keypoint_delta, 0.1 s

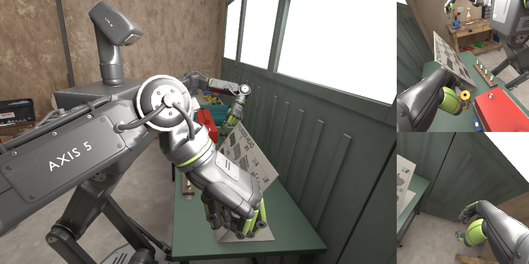R 58 267 235, -1 100 0, 98 1 -19, 25, tips 15 27 124, 24 67 126, 6 67 125, -10 40 66, -21 39 60. L 149 383 957, -49 87 -4, -2 3 100, 12, tips 15 -26 124, 15 -61 125, 7 -45 62, -10 -43 56, -22 -42 51. Base. Camera 1403, 1 40 92, 100 -3 0

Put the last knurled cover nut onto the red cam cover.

R500500500496500500505501499t500500500i500500500m500501500r500500500l500500500 L489476512499498469504499495t501485496i502515495m500500500r500500500l500500500 B500500500
